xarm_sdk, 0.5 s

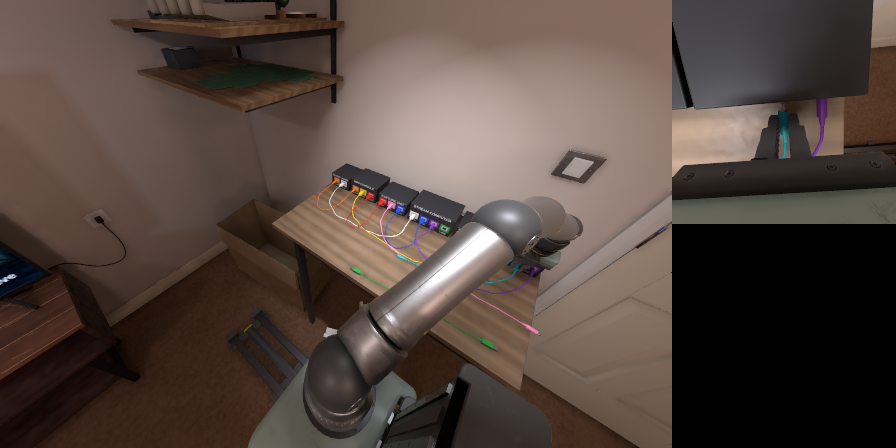R -233 -648 43, -1 -18 -98, -100 2 0, 11. Base. Camera -17 86 684, 44 -56 -70, -79 -61 0
arm.set_servo_cartesian([-232.8, -648.5, 43.4, 179.7, -10.4, -91.0])
arm.set_gripper_position(81)
base.move(0.0, 0.0, 0.0)

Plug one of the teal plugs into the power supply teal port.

arm.set_servo_cartesian([-232.8, -658.7, 44.5, 179.7, -10.4, -91.1])
arm.set_gripper_position(0)
base.move(0.1, 0.0, 0.0)
